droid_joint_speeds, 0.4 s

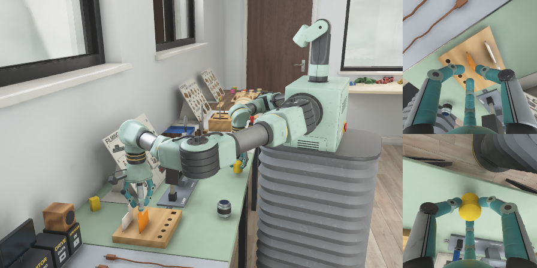R joints 70 37 -86 127 -146 113 142, 370 -134 56, 0 0 -100, 1 100 0, 38, tips 0 -26 146, 23 13 146, -25 14 146. L joints 75 67 -74 92 -132 111 2, 475 460 123, 0 0 -100, 97 25 0, 24, tips 0 20 146, 17 -10 146, -17 -10 146. Torso joints 431. Base. Camera -171 1250 670, 44 -84 -30, -89 -46 -2

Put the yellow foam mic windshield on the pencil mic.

[0.01, 0.00, 0.01, 0.00, 0.01, 0.01, 0.00, 0.84, 0.000, 0.000, 0.000, 0.000, 0.000, 0.000, 0.000, 0.000, 0.000, 0.00, 0.00, 0.00, 0.00, 0.00, 0.00, 0.00, 0.83, 0.000, 0.000, 0.000, 0.000, 0.000, 0.000, 0.000, 0.000, 0.000, 0.000, 0.000, 0.000, 0.000]
